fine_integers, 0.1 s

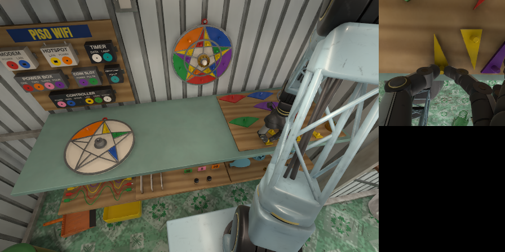R 457 -288 43, 0 0 -100, -6 -100 0, 6, tips 0 -16 175, 30 113 166, 0 13 178, -30 113 166. Base. Camera 18 188 724, 65 -13 -75, -19 -98 0
45711,-28756,4346,-31383,969,23,551,0,-1559,17539,3034,11282,16642,0,1323,17756,-3035,11282,16642,0,0,0

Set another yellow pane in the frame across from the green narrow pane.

45850,-28076,7533,-31391,969,7,0,0,-90,16949,3034,10482,17142,0,-838,16683,-3034,10482,17142,0,0,0
